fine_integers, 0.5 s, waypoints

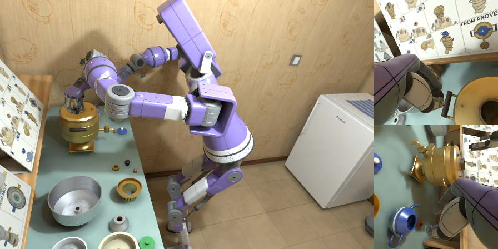R 511 -309 201, 63 -17 -76, 26 97 -1, 14, tips 15 26 124, 15 67 125, 6 44 75, -10 41 66. L 582 50 286, -1 0 -100, -58 -81 0, 17, tips 15 -32 124, 23 -62 125, 6 -65 125, -10 -43 56. Base. Camera 267 1000 909, -14 -82 -56, -99 6 16
51074,-30891,20104,3114,24186,-1240,1446,1472,2611,12416,1496,6718,12525,648,4396,7463,-1003,4052,6621,58175,5031,28636,-29889,9654,118,1667,1501,-3166,12428,2344,-6180,12502,610,-6486,12488,-1005,-4302,5577,0,0,0

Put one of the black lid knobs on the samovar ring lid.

51070,-30882,20160,3110,24178,-1222,1444,1538,2594,12424,1549,6750,12525,560,4395,7421,-1002,4060,6622,58731,1950,26676,-30203,8736,-72,167,1598,-4701,11935,2233,-5576,12308,596,-5656,12173,-1003,-4305,5570,-30,14,0
